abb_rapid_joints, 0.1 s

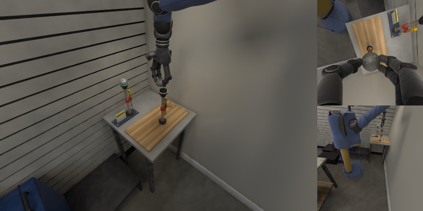R joints 126 7 -112 93 -69 34 134, 742 124 1118, 1 2 -100, 75 66 2, 40, tips 0 -31 176, 15 31 178, -15 32 178. Torso joints 638. Base. Head 11 40. Camera 140 14 1463, 75 15 -65, 20 -98 0
MoveAbsJ [125.6,6.9,-112.5,93.1,-69.0,33.7,134.4], vmax, fine, tool0;
g_MoveTo 40.0;
Set_thumb [0.0,-30.8,176.0];
Set_index [15.2,31.4,177.7];
Set_middle [-15.2,32.0,177.9];
Set_torso [637.9];
Set_base [0.0,0.0,0.0];
Set_head [11.5,40.2];

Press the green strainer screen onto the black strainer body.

MoveAbsJ [125.3,7.3,-113.4,92.4,-68.9,33.5,133.1], vmax, fine, tool0;
g_MoveTo 25.4;
Set_thumb [0.0,-6.8,167.5];
Set_index [15.2,12.5,171.9];
Set_middle [-15.2,12.1,172.0];
Set_base [0.1,0.0,0.0];
